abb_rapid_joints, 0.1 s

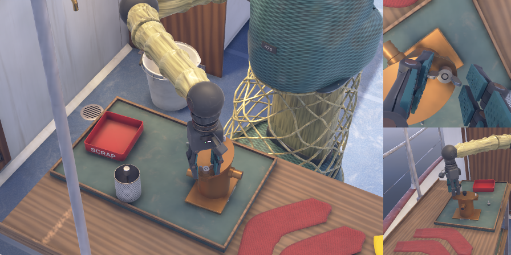R joints 104 3 90 71 103 95 -167, 784 218 1015, 0 2 -100, 82 -57 -1, 45. Torso joints 515. Camera 1634 906 2259, -53 -46 -71, -66 75 1
MoveAbsJ [104.2,3.4,90.4,71.1,103.4,94.9,-167.1], vmax, fine, tool0;
g_MoveTo 44.9;
Set_torso [515.4];

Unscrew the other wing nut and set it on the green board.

MoveAbsJ [104.4,3.2,90.1,70.9,103.8,94.9,-163.3], vmax, fine, tool0;
g_MoveTo 44.8;
